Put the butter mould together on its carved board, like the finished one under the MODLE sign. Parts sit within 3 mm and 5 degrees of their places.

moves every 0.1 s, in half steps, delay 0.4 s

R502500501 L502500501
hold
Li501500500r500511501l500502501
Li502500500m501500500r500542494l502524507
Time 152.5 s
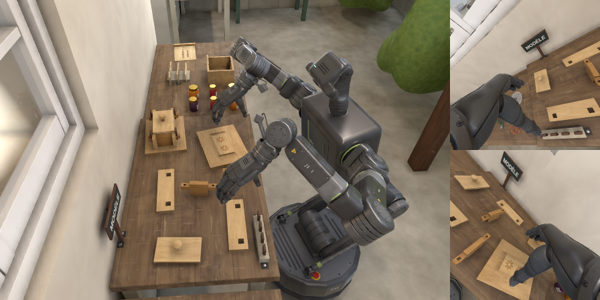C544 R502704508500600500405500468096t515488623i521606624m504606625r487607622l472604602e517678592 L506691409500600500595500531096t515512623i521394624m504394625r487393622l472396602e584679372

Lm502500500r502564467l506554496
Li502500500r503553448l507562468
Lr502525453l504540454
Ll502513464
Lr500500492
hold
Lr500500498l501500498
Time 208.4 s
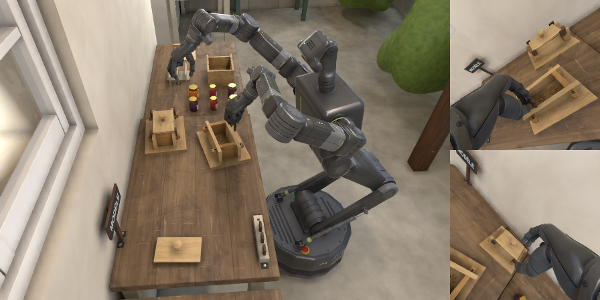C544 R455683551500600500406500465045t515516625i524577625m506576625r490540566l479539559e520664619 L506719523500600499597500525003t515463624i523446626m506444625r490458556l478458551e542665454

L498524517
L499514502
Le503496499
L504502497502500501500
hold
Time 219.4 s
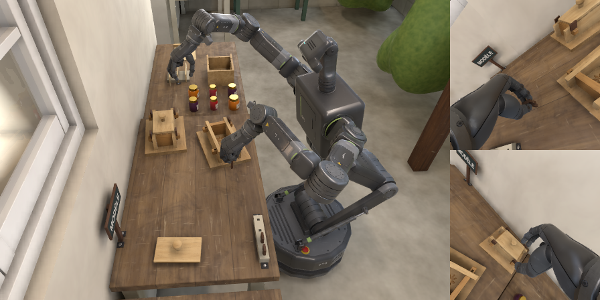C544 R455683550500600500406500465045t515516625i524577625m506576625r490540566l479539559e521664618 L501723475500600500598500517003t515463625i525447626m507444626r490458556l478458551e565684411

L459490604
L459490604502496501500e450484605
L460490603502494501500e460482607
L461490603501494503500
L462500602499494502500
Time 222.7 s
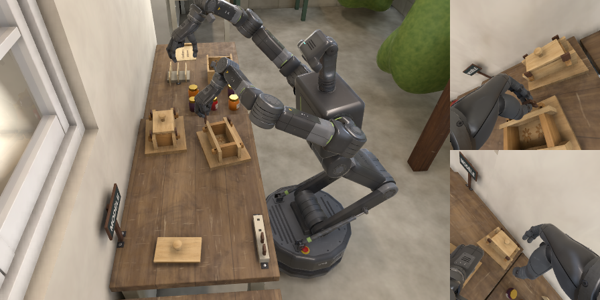C544 R457664559500600499407500462069t515505625i524589626m506589625r490540566l479539559e524659617 L474723541500600497591501543003t516464625i525447626m507445625r490458556l478458551e532676481

L503500499
hold
hold
L503502499503502499500
L503506499505504498500
L504510497
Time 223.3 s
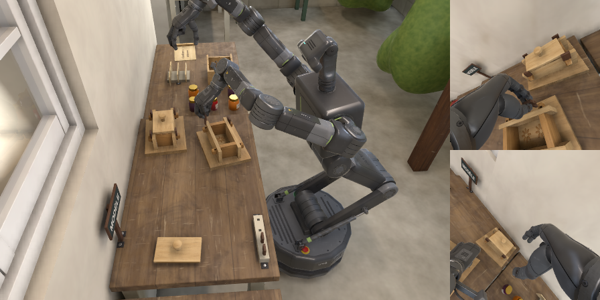C544 R458655563500600500408500461069t515505625i524589626m506589625r490540566l479539559e526655614 L474724540501600497591501542003t516464625i525447626m507445625r490458556l478458551e531677481

L503514499
L503518499
L504522500
L503528499e492526494
L503532499e487538494
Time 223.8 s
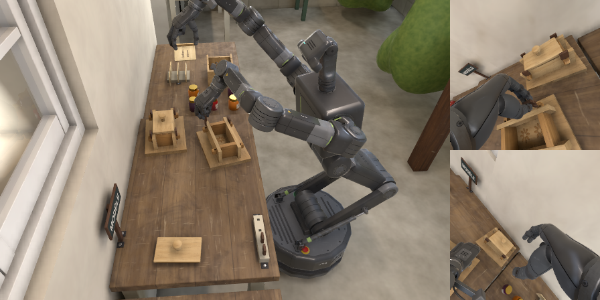C544 R458655563500600500408500461069t515505625i524589626m506589625r490540566l479539559e526655614 L475726540502600499591499540003t516464625i525447626m507445625r490458556l478458551e531678479

L503534499t503483494i496512495m499506498
L503532499
L503518499
L503506499
hold
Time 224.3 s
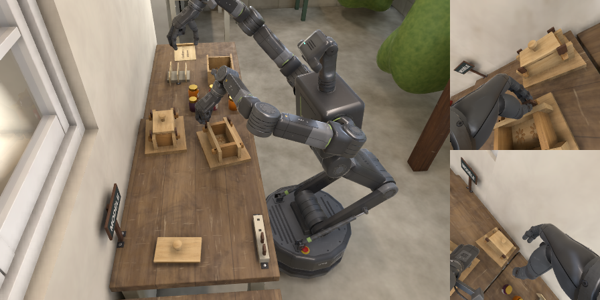C544 R458656563500600500408500461069t515505625i524589626m506589625r490540566l479539559e526655614 L475732541502600499591499540003t516464625i525447626m507445625r490458556l478458551e529683478

hold
Lt502491498i499506498m500503499
L503498499t500501500i500501500m500501500
Li500499500m500499500
L503492499t500502500i499499500m500498500
L504474497i500497500m500497500
L503452493t500502500i500497500m500497500
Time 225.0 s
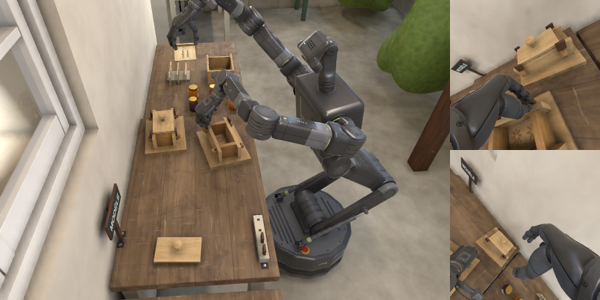C544 R458655563500600500408500461069t515505625i524589626m506589625r490540566l479539559e526655614 L475736541502600499591499540003t515464625i524447626m506445626r490458556l478458551e528686478

L513436468500502500500t500507499i500488500m500493499r500500503l500501501
L524432441500504500500t500508499i500487500m500491499r500501504l501502505
L535450413500506500500t500505499i500491499m500493499r500503504l500501504e522470404
L542474398502508501500i500497499r500501505l500501503e527480389
L545494393500508500500l500500502e534494379
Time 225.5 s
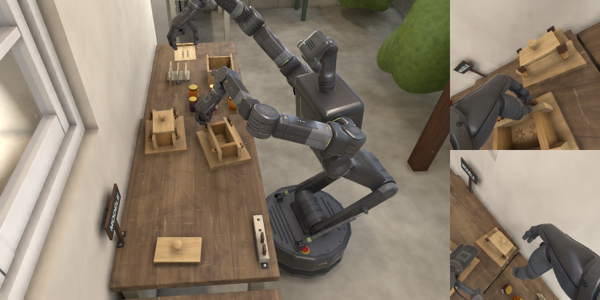C544 R458656563500600500408500461069t515505625i524589626m506589625r490540566l479539559e526655614 L475731540502600499591499540009t515467625i524444626m506441626r490458556l478458551e529684478

L544504390500508500500r500500504e538506383
L543510392500508500500r500500502l501500502e544516386
L545514393501508498500r500500502e552520392
L543514392501508498500r500500502l500500502e562520394
L542516394500508500500l500500502e570524400
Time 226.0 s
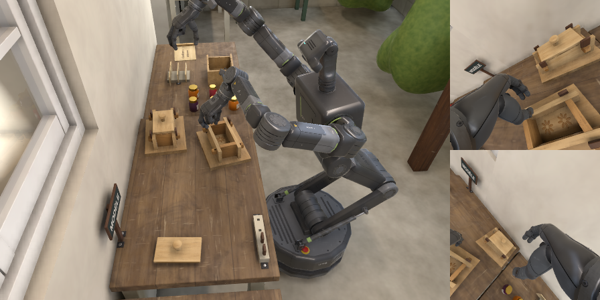C544 R458656563500600500408500461069t515505625i524589626m506589625r490540566l479539559e526655614 L483721518501600499594500535025t515473624i524433626m507433625r490459562l478460556e535678454

L544518395498508499500e577530404
L544518395498508499500e585532410
L543516392500508500500l501501500e596536415
L542516394500508500500e603534425
L542516394500508500500e609536435
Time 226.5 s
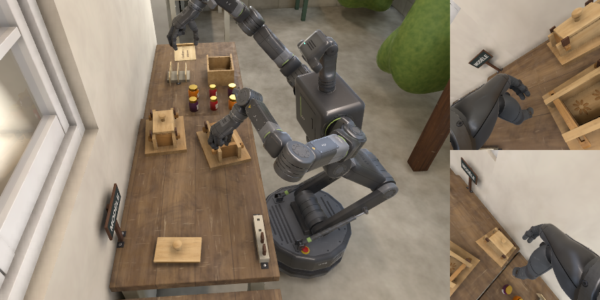C544 R458656563500600500408500461069t515505625i524589626m506589625r490540566l479539559e526655614 L494724490500600500596500528025t515473624i524433626m507433625r490460566l478460559e549683425

L544516395500508500500e613538445
L544516395500508500500e614538457
L542518394500508500500e616536467
L542518394500508500500
L542516394500508500500
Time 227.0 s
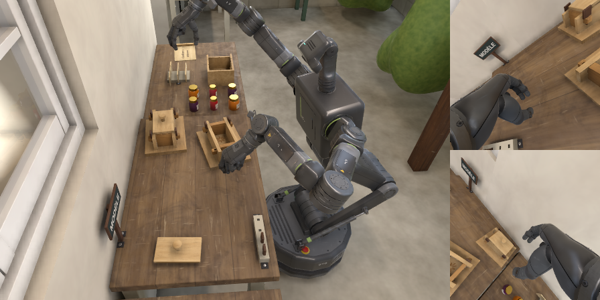C544 R458655563500600500408500461069t515505625i524589626m506589625r490540566l479539559e526655614 L504729462500600500598500521025t515473624i524433626m507433625r490460566l479461559e575692404

L544516395500508500500
L542516394500508500500
L541516396500506500500
L540516399500506500500
L531512422500506500500
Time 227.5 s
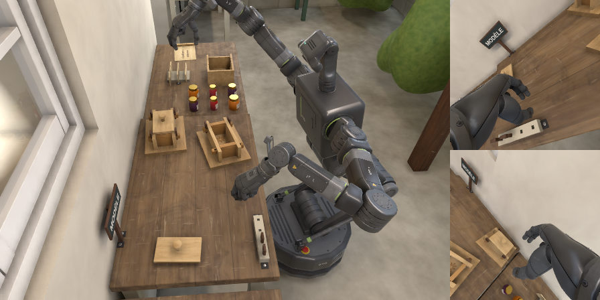C544 R459655563500600500408500461069t515505625i524589626m506589625r490540566l479539559e526655615 L515734434500600500599500514025t515473624i524433626m507433625r490460566l479461559e604702395

L522508444
L512506470498504499500
L506502487
hold
L502500501
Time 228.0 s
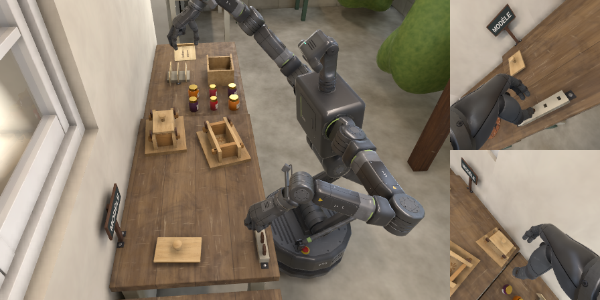C544 R459655563500600500408500461069t515505625i524589626m506589625r490540566l479539559e526655615 L525738408500600501600500508025t515473624i524433626m507433625r490460566l479461559e624707397

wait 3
L499500502
L498500504
L498500504
hold
hold
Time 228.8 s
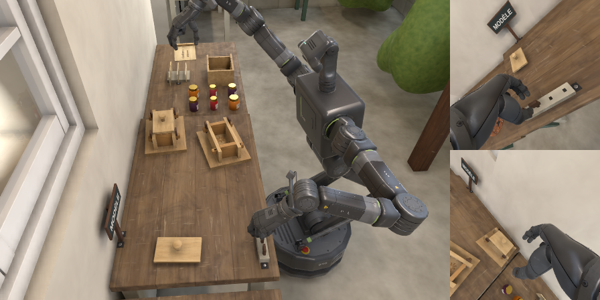C544 R459655563500600500408500461069t515505625i524589626m506589625r490540566l479539559e526655615 L527738404500600500600500506025t515473624i524433626m507433625r490460566l479461559e626707397

L499506502t500498500i500503500m500503500
L499514502499500502500t500496500i500506500m500505500
L499524502t500496500
L502530501t500496500i500506500m500505500
L502526501t500496500i500506500m500505500
L502518501i500506500m500505500
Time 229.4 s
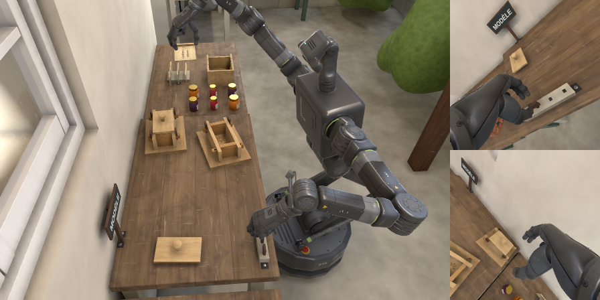C544 R459655563500600500408500461069t515505625i524589626m506589625r490540566l479539559e526655615 L526739404500600500600500506025t515473624i524433626m506434625r490460566l479461559e626707397

L500510500t500496500i500506500m500505500
Lt500496500i500506500m500505500
Lt500496500i500505499m500505500
L501500503t500499500i499502499m500501500
Lt501493498i499504498m499502498r500500499
